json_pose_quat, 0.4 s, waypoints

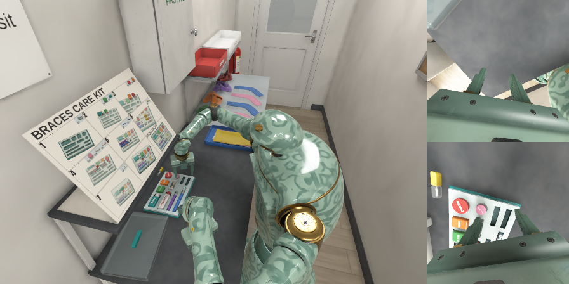R 486 -262 53, 1 -4 -100, -99 -17 0, 72. L 409 170 124, -2 -2 -100, -88 -47 2, 50. Base. Camera 400 583 887, -6 -80 -60, -100 7 0
{"right": {"position": [0.486, -0.262, 0.053], "rotation": [0.013, 0.764, -0.645, 0.016], "gripper": 0.072}, "left": {"position": [0.409, 0.170, 0.124], "rotation": [0.012, 0.857, -0.515, -0.003], "gripper": 0.050}, "base": [0.000, 0.000, 0.000]}

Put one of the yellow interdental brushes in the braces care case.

{"right": {"position": [0.533, -0.304, 0.066], "rotation": [0.033, 0.885, -0.460, 0.061]}, "left": {"position": [0.409, 0.169, 0.124]}}
